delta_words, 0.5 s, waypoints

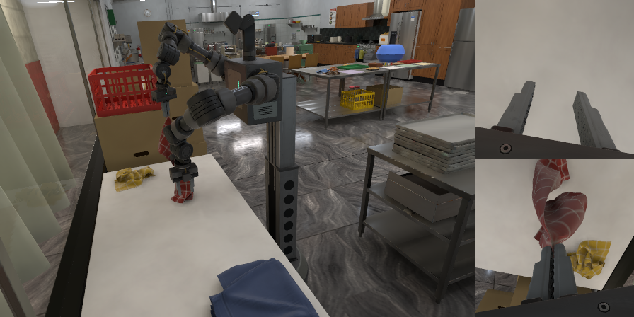R -369 362 1423, -6 100 6, -68 0 -73, 2. L -260 630 1130, -6 99 13, 90 0 44, 45. Base. Camera 1604, -2 40 92, 100 5 0

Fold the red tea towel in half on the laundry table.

R left 5 down 54 away 62 tipaway 2 cw 5 tipleft 2 close 2 L down 6 away 6 tipnear 2 cw 2 tipright 1 B500500500
